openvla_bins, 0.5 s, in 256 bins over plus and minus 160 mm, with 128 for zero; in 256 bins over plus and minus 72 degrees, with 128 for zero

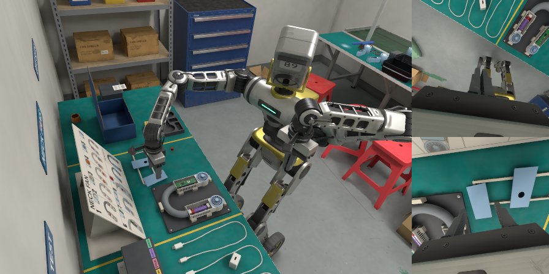R -215 141 1234, -8 76 65, -53 -58 62, 62. L 259 90 928, -8 75 65, -64 -54 55, 4. Base. Camera 983, 8 -76 -65

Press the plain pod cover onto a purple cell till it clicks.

128 129 129 128 128 128 144 128 128 128 128 128 128 16 128 128 128
